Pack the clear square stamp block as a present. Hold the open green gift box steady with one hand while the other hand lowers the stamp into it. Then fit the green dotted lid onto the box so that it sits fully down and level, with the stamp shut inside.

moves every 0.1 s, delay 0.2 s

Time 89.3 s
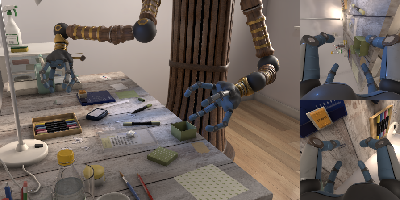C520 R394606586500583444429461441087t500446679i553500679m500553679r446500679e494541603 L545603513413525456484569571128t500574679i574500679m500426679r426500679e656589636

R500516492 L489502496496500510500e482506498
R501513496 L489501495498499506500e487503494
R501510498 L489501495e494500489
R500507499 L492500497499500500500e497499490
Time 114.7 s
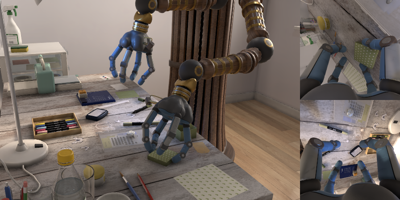C520 R479577536476596487407481532085t500448679i552500679m500552679r448500679e575504613 L506613460461574446473547584070t500562678i528500679m500472679r436498679e614554565

Li495500500m500505500
Li494500500m500506500
Li494500500m500506500
Li494500500m500506500
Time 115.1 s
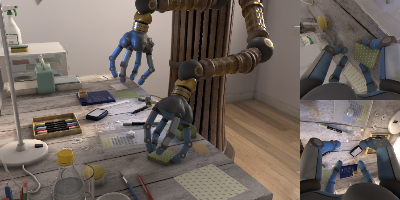C520 R479577536476596487407481532085t500448679i552500679m500552679r448500679e575504613 L506613460461574446473547584064t500562678i522500679m500478679r436498679e614554565

Li494500499m500506499
Li494500499m500506499
Li494500500m500506500
Li495500500m500505500
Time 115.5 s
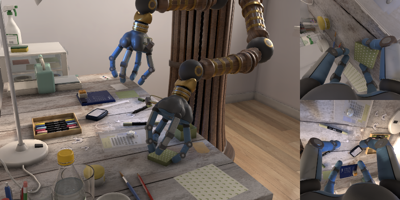C520 R479577536476596487407481532085t500448679i552500679m500552679r448500679e575504613 L506613460461574446473547584058t500562678i515500679m500484679r436498679e614554565

Li494500500m500506500
Lt500500501i496500498m500503498r502502500
Lt500497500i493499495m501507495r507502499
hold
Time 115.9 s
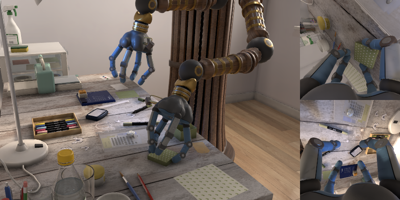C520 R479577536476596487407481532085t500448679i552500679m500552679r448500679e575504613 L506613460461574446473547584053t500562678i511501680m499489680r436498679e614554565

Lt500496499i493498496m502506496r507502499
Lt500497500m503505498
L500498501
L500494501
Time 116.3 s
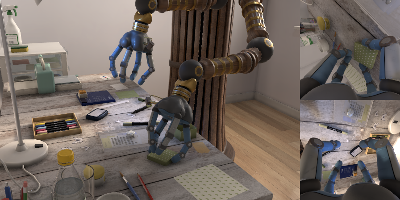C520 R479577536476596487407481532085t500448679i552500679m500552679r448500679e575504613 L506614460460574446473547584049t500560678i508503678m497492678r438497678e614554565

L501488502e502494496
L502482504
L504478507500502500500
L507476511500504500500
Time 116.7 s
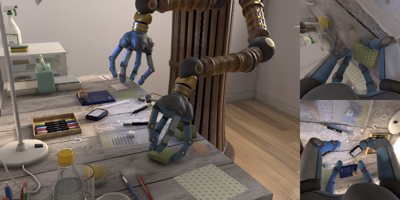C520 R479577536476596487407481532085t500448679i552500679m500552679r448500679e575504613 L506610461461574446473547584049t500561679i507503678m497492678r438497678e615554564

L512474517500507500500
L517476523500509500500t500496499i495497497r505504499e530501502
L521480528500511500500e535502505
L524484532500513500500e536505509
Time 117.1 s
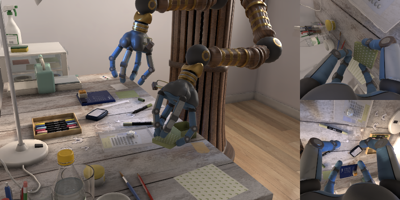C520 R479577536476596487407481532085t500448679i552500679m500552679r448500679e575504613 L510600466457574449480548586049t500561679i507503678m497492678r438497678e623554565

L525488534501513500500e535506513
L525491534501513500500e534505514
L524496533501514499500e532505514
L522500531501513499500e528504513
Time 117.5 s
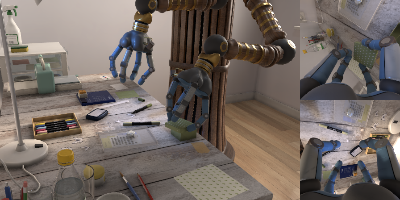C520 R479577536476596487407481532085t500448679i552500679m500552679r448500679e575504613 L521593481448574457496548588049t500560678i507503678m497492678r438497678e640556570

L517503524501511500500r505505500
L513506517501509500500
L507508511501506500500
L503507506500503500500
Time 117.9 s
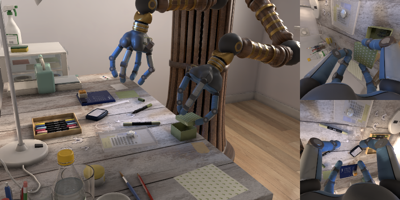C520 R479577536476596487407481532085t500448679i552500679m500552679r448500679e575504613 L529594492442574467511548587049t500560678i507503678m497492678r438498678e652559577

L500504503
hold
hold
L500499501
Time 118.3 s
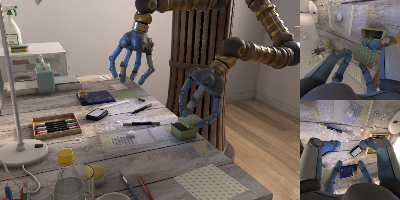C520 R479577536476596487407481532085t500448679i552500679m500552679r448500679e575504613 L531597495440574469515548587049t500560678i507503678m497492678r438498679e654561579

hold
L498499503501501499500
L495499505
L491500508501500499500
L489501511502500499500
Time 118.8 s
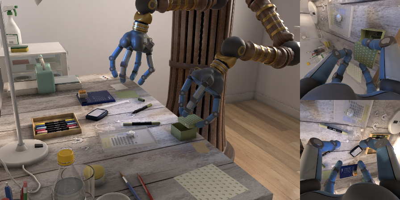C520 R479577536476596487407481532085t500448679i552500679m500552679r448500679e575504613 L530597495441575470516547587049t500560678i507503678m497492678r438498679e654560579

L488502512503500498500
L489503510503500498500e492496493
L493505507503500498500e494496493
L497505504503500498500e495497495
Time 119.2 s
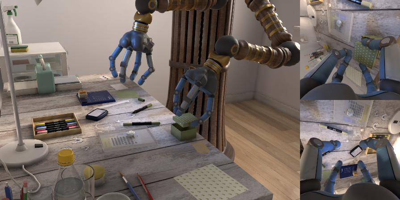C520 R479577536476596487407481532085t500448679i552500679m500552679r448500679e575504613 L525598499442577473517543589049t500560678i507503678m497492678r438498679e651560577

L498506502503500499500e495497495
L499506501503500499500
L500506501502500499500
L500505501
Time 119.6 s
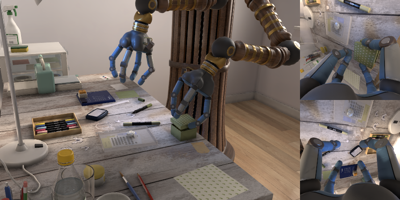C520 R479577536476596487407481532085t500448679i552500679m500552679r448500679e575504613 L524601500444579477517539591049t500560678i507503678m497492678r438498679e649559575

L500503502
L500502503500500500500
L500500504
L501499504
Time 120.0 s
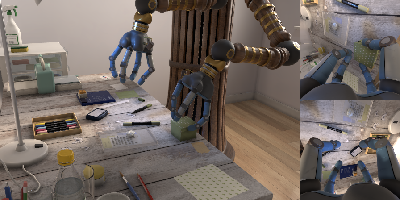C520 R479577536476596487407481532085t500448679i552500679m500552679r448500679e575504613 L524603501444580478518537591049t500560678i507503678m497492678r438498679e649559575

L501499504
L501499504
L500500504498500501500
L500501504496500502500
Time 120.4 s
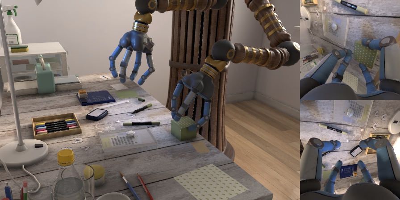C520 R479577536476596487407481532085t500448679i552500679m500552679r448500679e575504613 L525603502444580478518537591049t500560678i507503678m497492678r438498679e649560576

L500502504494500502500
L501502504493500502500
L500503504
L500505501498500500500
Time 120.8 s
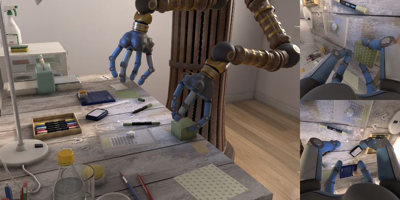C520 R479577536476596487407481532085t500448679i552500679m500552679r448500679e575504613 L525604503442577473517544588049t500560678i507503678m497492678r438498679e651563580

L499505500
L499504501
L500502502
L500501502
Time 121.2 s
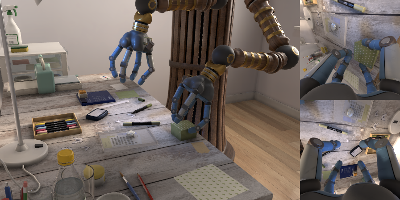C520 R479577536476596487407481532085t500448679i552500679m500552679r448500679e575504613 L525607503442576470516547587049t500560678i507503678m497492678r438498679e651565583

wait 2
Lt500498500i496498498m502504498r504503500
Lt500499500i499499499m501501499r501501500
L500499501t500501500i501500500m500499500r500501500
Lt500501500i502500500m500498500r499501500
Lt500502500i502500500m500498500r498501500
